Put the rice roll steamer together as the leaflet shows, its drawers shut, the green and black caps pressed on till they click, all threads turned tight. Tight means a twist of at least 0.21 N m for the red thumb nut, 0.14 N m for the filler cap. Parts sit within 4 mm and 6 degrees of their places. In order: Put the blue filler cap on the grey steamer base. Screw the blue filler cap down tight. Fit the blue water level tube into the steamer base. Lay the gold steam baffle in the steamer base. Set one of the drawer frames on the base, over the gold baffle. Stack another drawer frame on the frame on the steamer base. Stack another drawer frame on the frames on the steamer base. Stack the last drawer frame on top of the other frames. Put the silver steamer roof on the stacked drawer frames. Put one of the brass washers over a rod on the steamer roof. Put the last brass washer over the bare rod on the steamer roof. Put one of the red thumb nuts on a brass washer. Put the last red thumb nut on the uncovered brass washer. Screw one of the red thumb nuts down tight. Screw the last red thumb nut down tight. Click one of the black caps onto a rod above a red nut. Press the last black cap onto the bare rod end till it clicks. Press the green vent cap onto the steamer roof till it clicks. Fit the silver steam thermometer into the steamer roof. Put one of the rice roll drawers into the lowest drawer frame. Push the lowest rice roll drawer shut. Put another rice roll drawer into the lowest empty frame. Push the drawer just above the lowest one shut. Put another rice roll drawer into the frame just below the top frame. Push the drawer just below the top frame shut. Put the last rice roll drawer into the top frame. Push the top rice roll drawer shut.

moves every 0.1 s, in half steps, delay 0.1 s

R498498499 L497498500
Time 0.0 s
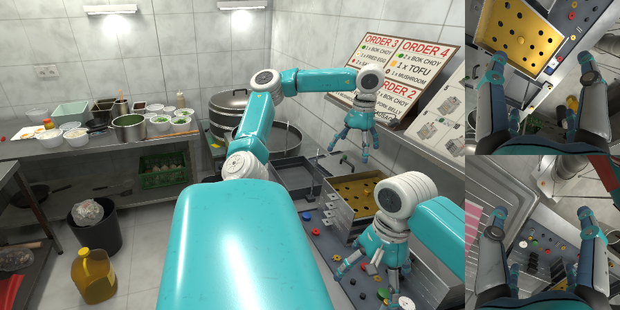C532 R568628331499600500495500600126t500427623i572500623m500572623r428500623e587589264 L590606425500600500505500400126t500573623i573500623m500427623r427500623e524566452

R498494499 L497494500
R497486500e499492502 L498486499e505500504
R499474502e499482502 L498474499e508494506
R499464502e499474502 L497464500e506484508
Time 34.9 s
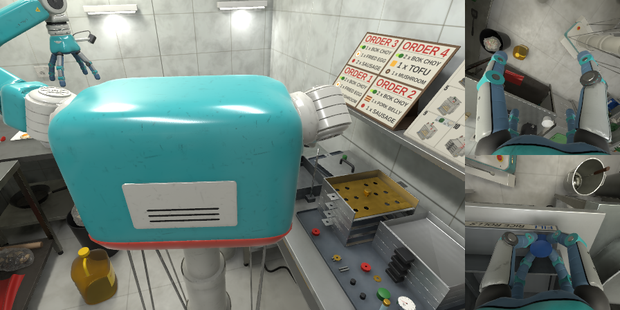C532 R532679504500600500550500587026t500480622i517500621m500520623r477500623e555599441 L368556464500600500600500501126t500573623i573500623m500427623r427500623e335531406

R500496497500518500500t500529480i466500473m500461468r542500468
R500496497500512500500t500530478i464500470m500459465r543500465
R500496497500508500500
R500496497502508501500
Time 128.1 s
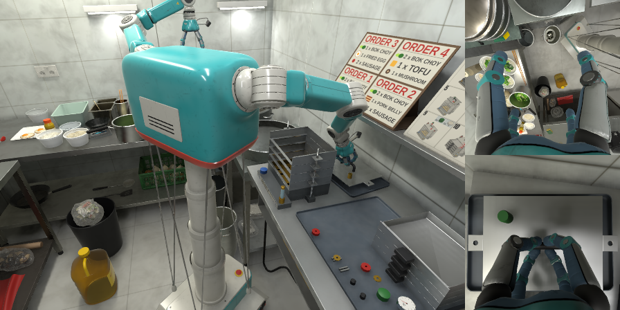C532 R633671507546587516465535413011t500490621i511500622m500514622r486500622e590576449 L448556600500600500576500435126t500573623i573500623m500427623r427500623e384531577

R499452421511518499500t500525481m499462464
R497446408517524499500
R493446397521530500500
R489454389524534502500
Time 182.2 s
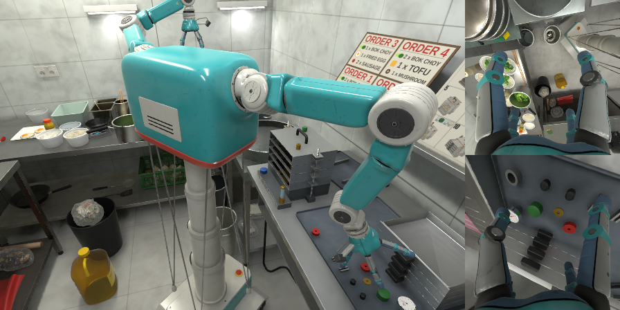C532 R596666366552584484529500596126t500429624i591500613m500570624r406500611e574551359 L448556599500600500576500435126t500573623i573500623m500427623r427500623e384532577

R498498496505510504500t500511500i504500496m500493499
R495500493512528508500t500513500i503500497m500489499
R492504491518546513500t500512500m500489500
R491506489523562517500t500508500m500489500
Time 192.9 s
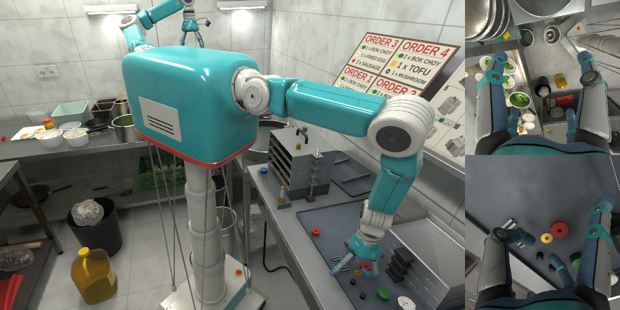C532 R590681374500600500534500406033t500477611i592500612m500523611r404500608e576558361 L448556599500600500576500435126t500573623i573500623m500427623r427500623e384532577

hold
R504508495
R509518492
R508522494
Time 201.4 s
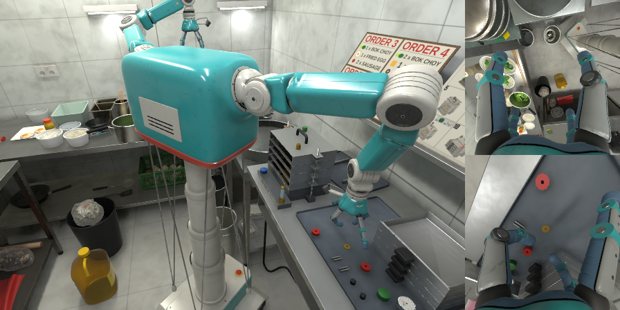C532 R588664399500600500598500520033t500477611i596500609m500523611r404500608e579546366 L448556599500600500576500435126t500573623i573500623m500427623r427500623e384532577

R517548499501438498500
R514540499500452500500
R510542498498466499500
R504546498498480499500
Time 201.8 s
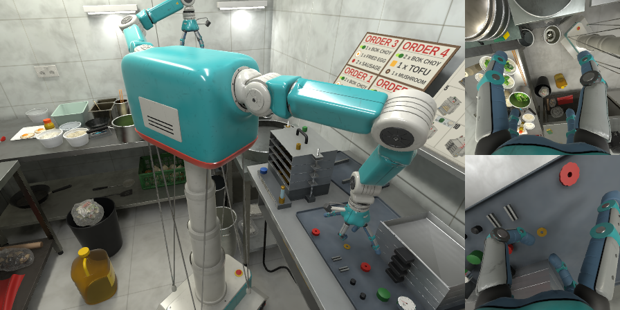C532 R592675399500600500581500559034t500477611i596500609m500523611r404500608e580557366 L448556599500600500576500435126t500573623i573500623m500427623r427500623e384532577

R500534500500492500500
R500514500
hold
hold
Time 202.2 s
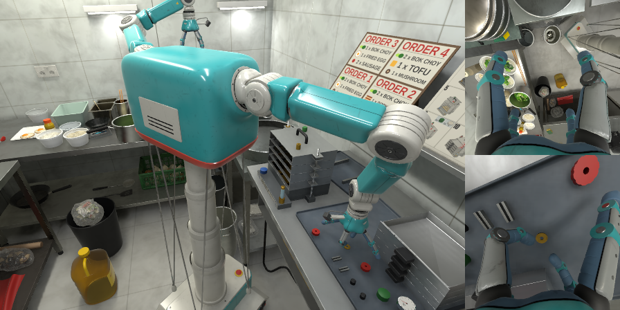C532 R592681398500600500577500564034t500477611i596500609m500523611r404500608e580564366 L448556599500600500576500435126t500573623i573500623m500427623r427500623e384532577

R500506497
R501514496
R500520497
R501522498
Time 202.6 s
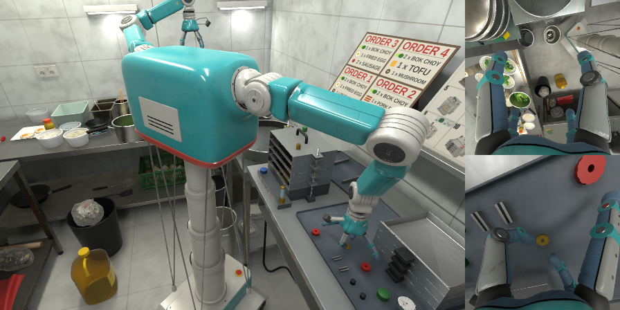C532 R593683398500600500577500563034t500477611i596500609m500523611r404500608e580566366 L448556599500600500576500435126t500573623i573500623m500427623r427500623e384532577

R500518500
R500512500
hold
hold
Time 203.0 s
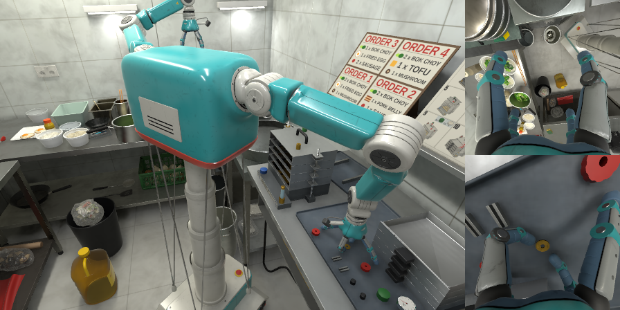C532 R593688398500600500577500563034t500477611i596500609m500523611r404500608e580570367 L448556599500600500576500435126t500573623i573500623m500427623r427500623e384532577

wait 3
R498500499
R498504499
R500504500
R500504500
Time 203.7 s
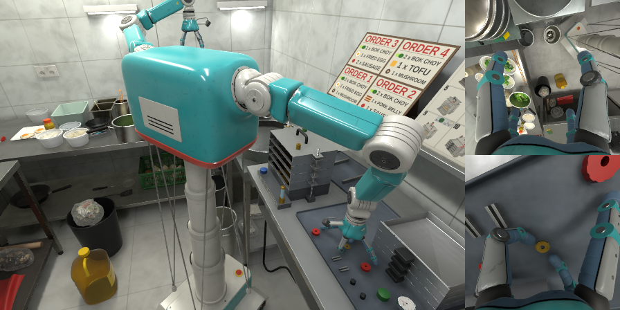C532 R593688398500600500577500563034t500477611i596500609m500523611r404500608e579571367 L448556599500600500576500435126t500573623i573500623m500427623r427500623e384532577

R500504500
R498504499
R498498499
hold
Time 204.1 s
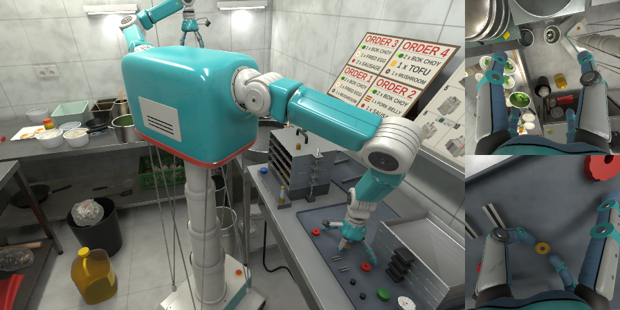C532 R593689398500600500577500563034t500477611i596500609m500523610r404500608e579572367 L447556599501600500576500435126t500573623i573500623m500427623r427500623e384532577

R500498500
hold
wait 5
Rt500506500m500495500
R500500500
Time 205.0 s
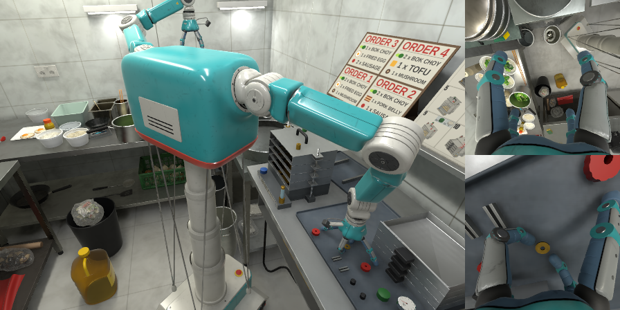C532 R593689398500600500577500563034t500477611i596500609m500523611r404500608e579572367 L448556599500600500576500435126t500573623i573500623m500427623r427500623e384532577

R498502499
R498502499t500503500m500495500
Rt500503500
Rm500496500
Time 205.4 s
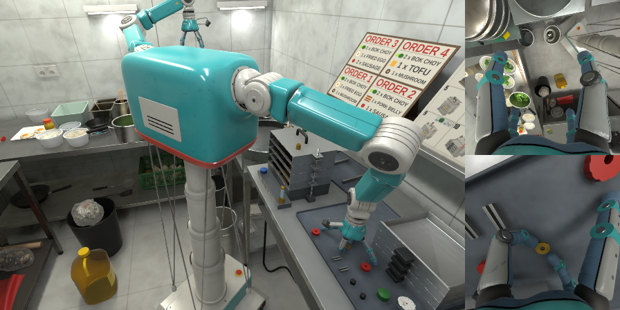C532 R593689398500600500577500563023t500482611i596500609m500518611r404500608e579572367 L447556599501600500576500435126t500573623i573500623m500427623r427500623e384532577

R500504500t500503500m500496500
Rt500504501m500496501
R498502499m500496501
Rt500500499m500498499
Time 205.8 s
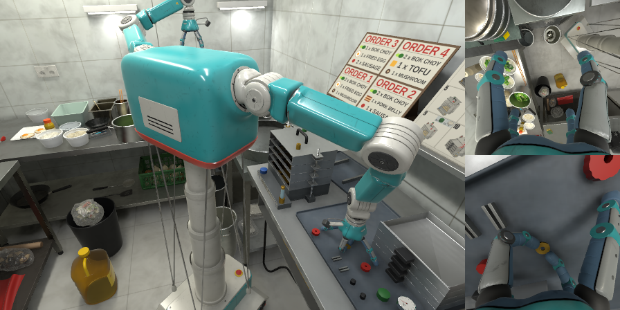C532 R593689398500600500577500563018t500485611i596500609m500516611r404500608e579572367 L447556599501600500576500435126t500573623i573500623m500427623r427500623e384532577

R498504499t500501497i497500503m500495496r501500502
Rt500502497i495500504r503500503
Rt500503499i495500504m500495498r505500504
Ri495500504r505500504
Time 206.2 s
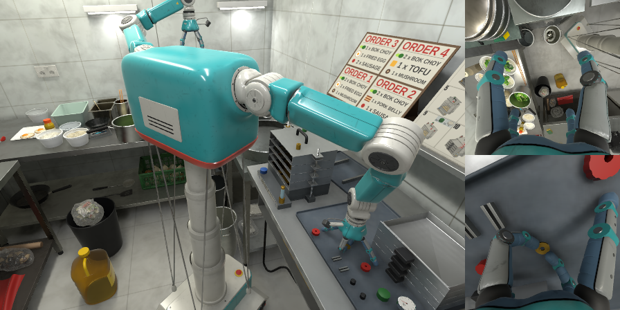C532 R593689398500600500577500563018t500484610i593500611m500515610r405500610e579572367 L448556599500600500576500435126t500573623i573500623m500427623r427500623e384532577

Ri495500504r505500504
hold
Ri495500504r505500504
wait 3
Ri496500503r505500504
Ri497500502m500495497
Ri498500501
hold
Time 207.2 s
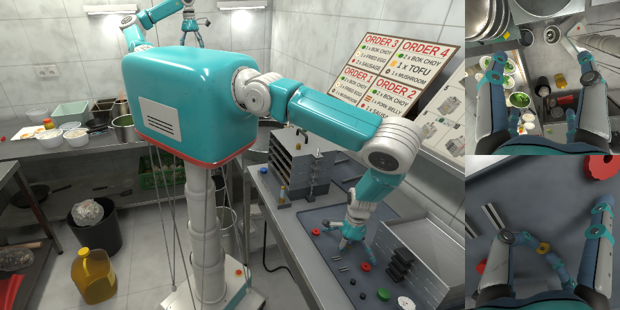C532 R593689398500600500577500563017t500485611i592500613m500515611r407500612e579572367 L447556599501600500576500435126t500573623i573500623m500427623r427500623e384532577

Ri496500503r504500503
Ri495500504
hold
Ri496500503
Ri497500502
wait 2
R500498500i496500503
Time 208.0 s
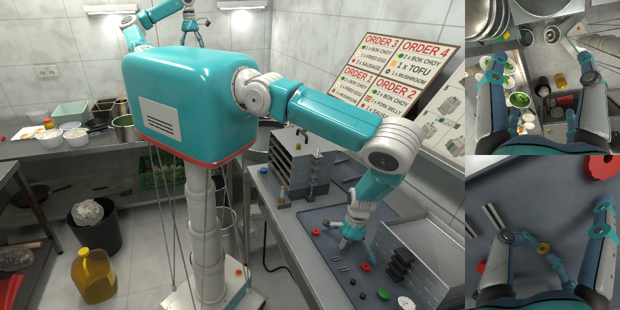C532 R593689398500600500577500563017t500485611i592500612m500515611r407500612e579572367 L447556599500600500576500435126t500573623i573500623m500427623r427500623e384532577

hold
hold
Rt500504497i496500503m500494496r504500503
R500498500t500505497i495500504m500493496r505500504
hold
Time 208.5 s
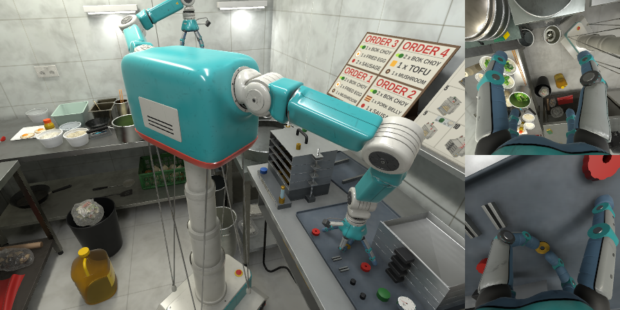C532 R593688398500600500577500563017t500485611i591500613m500515611r408500612e579572367 L447556599500600500576500435126t500573623i573500623m500427623r427500623e384532577

Rt500506496m500491495r505500504
Ri497500502m500490494
Rt500505497i499500501m500492496r502500502
Rt500501499m500498499r499500500
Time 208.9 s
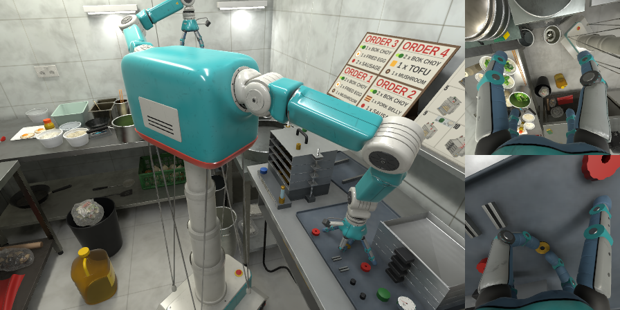C532 R593688398500600500577500563017t500485611i590500614m500515611r409500613e580572367 L447556599500600500576500435126t500573623i573500623m500427623r427500623e384532577

Rt500499500i500500501m500501500r499500499
Rt500497500m500503500
Rt500496500m500504500r501500501
Rr501500501
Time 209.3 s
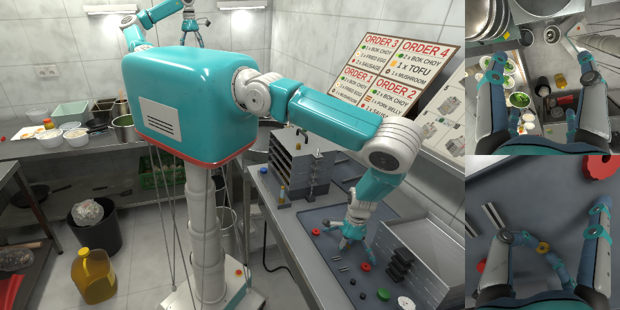C532 R593688398500600500577500563020t500483611i590500614m500516611r407500612e580572367 L447556599500600500576500435126t500573623i573500623m500427623r427500623e384532577

hold
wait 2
R498502499i501500500
R497504497r502500501
R497502497
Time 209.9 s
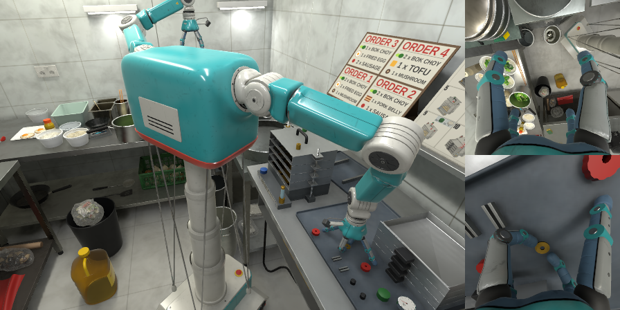C532 R593689398500600500577500563025t500481611i591500613m500519611r407500612e579572367 L447556599500600500576500435126t500573623i573500623m500427623r427500623e384532577

R497500497i499500501r502500502
hold
Rr505500504
Ri498500502r503500502
Rr503500502
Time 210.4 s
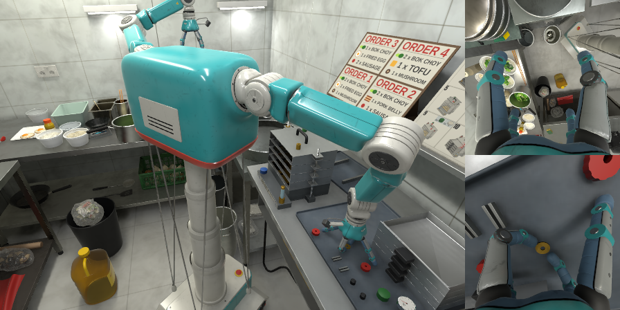C532 R593689398500600500577500563025t500480611i591500613m500519611r408500612e579572367 L447556599500600500576500435126t500573623i573500623m500427623r427500623e384532577

Rt500505500i505500496m500495500r496500497
hold
Rm500495500r496500497
Rt500504500m500495500
Rt500500499m500498499
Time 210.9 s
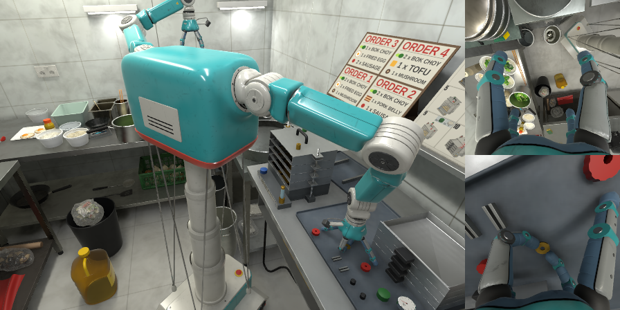C532 R593689398500600500577500563018t500485611i595500610m500516611r405500609e579572367 L447556599500600500576500435126t500573623i573500623m500427623r427500623e384532577

Rt500502498i499500501m500495497r502500502
Ri495500504m500494496r505500504
Rt500503498i494500505r506500505
Rr506500505
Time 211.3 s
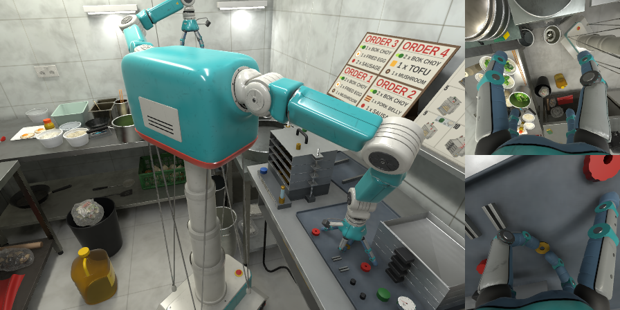C532 R593689398500600500577500563017t500484611i593500611m500515611r406500611e579572367 L448556599500600500576500435126t500573623i573500623m500427623r427500623e384532577

Ri495500504
Ri495500504r505500504
hold
Rr506500504
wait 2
R500498500
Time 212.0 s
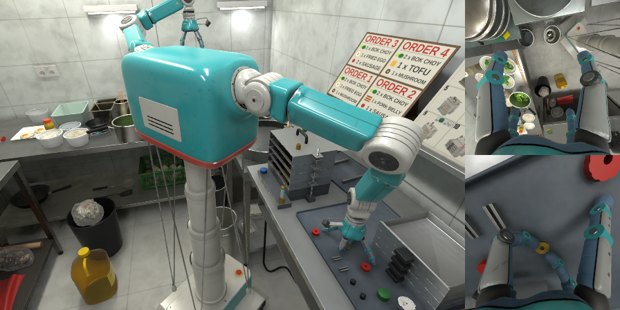C532 R593689398500600500577500563017t500484611i591500613m500515611r408500612e579572367 L447556599500600500576500435126t500573623i573500623m500427623r427500623e384532577

hold
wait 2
Rt500503499m500496498r504500503
Rt500501499i499500501m500498499r502500501
Rt500499500i501500500m500501500r499500500
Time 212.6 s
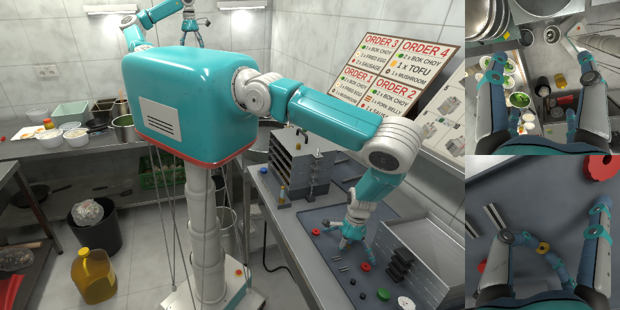C532 R593688398500600500577500563017t500485611i590500614m500515611r409500613e579572367 L447556599500600500576500435126t500573623i573500623m500427623r427500623e384532577

Rt500498500m500502500r501500500
Rt500496500m500504500r501500501
Rt500497500r501500501
hold
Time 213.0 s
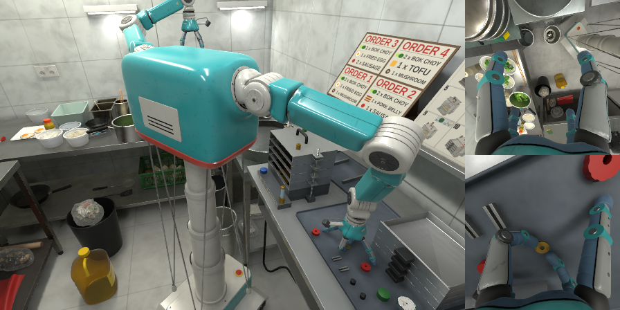C532 R593688398500600500577500563022t500482611i591500613m500517611r408500612e579572367 L448556599500600500576500435126t500573623i573500623m500427623r427500623e384532577

Ri499500501
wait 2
Rr501500500
hold
R500498497r501500501
Rr502500501
R498498499r502500502
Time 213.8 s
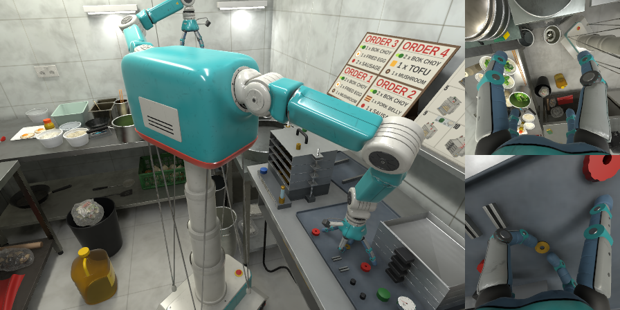C532 R593688398500600500577500563025t500481611i591500613m500519611r408500612e579571367 L448556599500600500576500435126t500573623i573500623m500427623r427500623e384532577

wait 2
Rt500503500i505500496m500497500r496500497
Rt500505500i505500495m500495500r496500496
hold
R500498500t500504500m500495500
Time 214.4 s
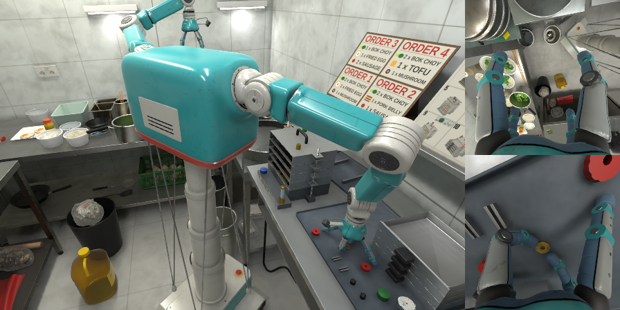C532 R593688398500600500577500563020t500483611i593500611m500517611r405500610e579571367 L448556599500600500576500435126t500573623i573500623m500427623r427500623e384532577

Rt500502500m500498500
Rt500501499i503500497m500497498
Rt500503497i501500500m500494496r499500500
Ri498500502r502500502
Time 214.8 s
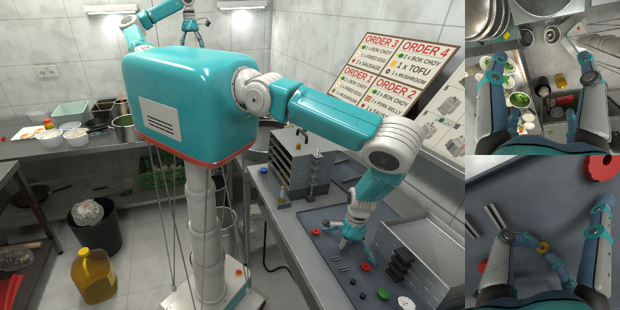C532 R593688398500600500577500563017t500485611i592500612m500515611r407500612e579571367 L448556599500600500576500435126t500573623i573500623m500427623r427500623e384532577

Rt500504497i497500503r504500503
Ri496500503r505500504
Rt500504498i496500503
Rr505500503
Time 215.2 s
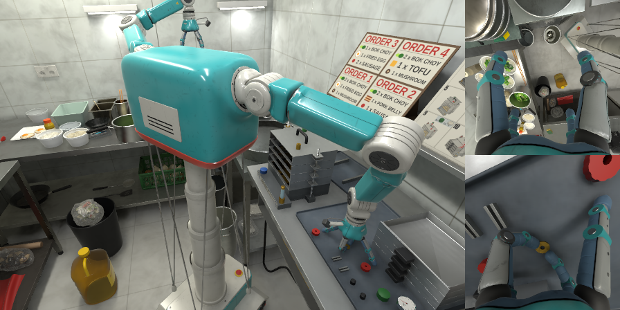C532 R593688398500600500577500563017t500485611i590500614m500515611r408500613e579571367 L447556599500600500576500435126t500573623i573500623m500427623r427500623e384532577

hold
hold
R498498499i498500502r506500504
R498494499
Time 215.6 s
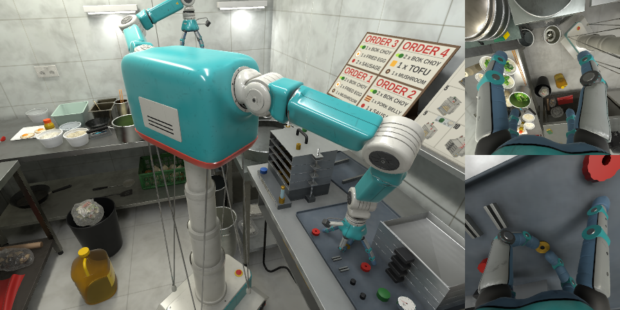C532 R593688398500600500577500563017t500485611i589500615m500515611r410500613e579571367 L447556599500600500576500435126t500573623i573500623m500427623r427500623e384532577

R501492498
R501490498r506500504
R500488500
R498484499i499500501r505500503
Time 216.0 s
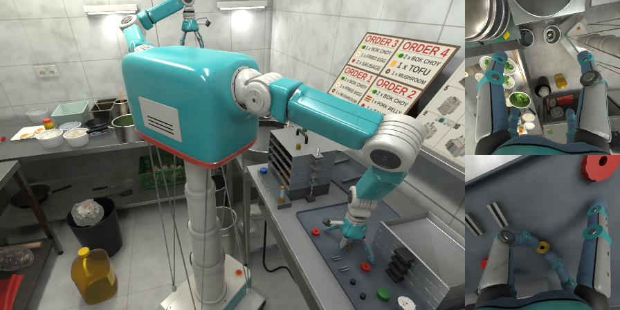C532 R593687398500600500577500563017t500485611i587500616m500515611r416500617e580570367 L448556599500600500576500435126t500573623i573500623m500427623r427500623e384532577

R497470500500498500500
R497456503
R493444515500492500500
R485438530500486500500
